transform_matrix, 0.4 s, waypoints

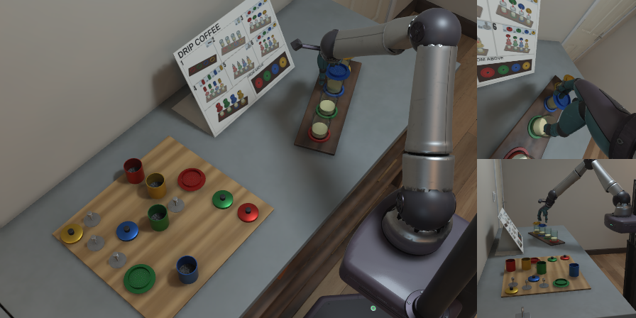R 552 -361 1027, 0 -1 -100, 51 -86 1, 67, tips 15 6 125, 24 88 126, 6 88 125, -10 40 66, -22 39 59. Base. Camera -35 720 2180, 39 -46 -80, -76 -65 0
matrix: 0.858 0.513 0.004 0.552 0.513 -0.858 -0.006 -0.361 0.000 0.007 -1.000 1.027; gripper: 0.067; thumb: 0.015 0.006 0.125; index: 0.024 0.088 0.126; middle: 0.006 0.088 0.125; ring: -0.010 0.040 0.066; little: -0.022 0.039 0.059
base: 0.000 0.000 0.000

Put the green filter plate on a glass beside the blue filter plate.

matrix: 0.653 0.757 0.003 0.550 0.757 -0.653 -0.002 -0.187 0.001 0.003 -1.000 1.010; middle: 0.006 0.088 0.126; ring: -0.010 0.040 0.065; little: -0.021 0.039 0.059
